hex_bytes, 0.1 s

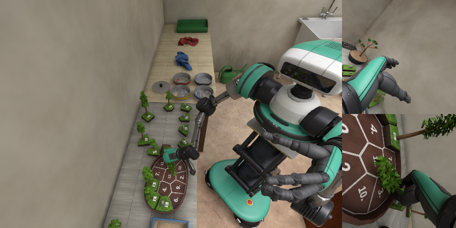R -68 949 512, -19 79 58, -95 0 -30, 0, tips 15 35 124, 17 56 126, 7 44 63, -10 41 57, -22 41 52. L 176 320 167, -95 2 32, 32 13 94, 96, tips 15 12 123, 21 -106 124, 4 -106 125, -13 -107 122, -28 -104 102. Base. Camera 1001, -4 74 67, 100 5 0

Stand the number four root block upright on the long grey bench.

7DF7F3801802861801FFC800800800800800800800800800800800800800800800800800800800800800000800800800800800800800800800800800800800800800800800800
